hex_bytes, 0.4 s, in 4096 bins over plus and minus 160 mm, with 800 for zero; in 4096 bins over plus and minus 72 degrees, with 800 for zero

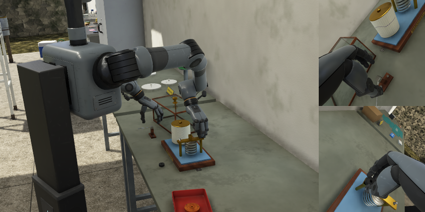R 152 709 1579, 1 100 -1, 35 -1 -94, 17, tips 15 27 123, 25 61 125, 6 61 124, -13 40 62. L -84 745 1859, 0 100 0, -99 0 17, 64, tips 17 -6 124, 27 -87 125, 6 -87 124, -16 -87 121. Base. Camera 837, -2 34 94, 100 6 0

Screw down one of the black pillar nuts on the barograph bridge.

7E98027FE8017FAD45FAA8038137F98007F28008008008007FF8077D9800800800800800800542800800800800800800800800800800800800800800800
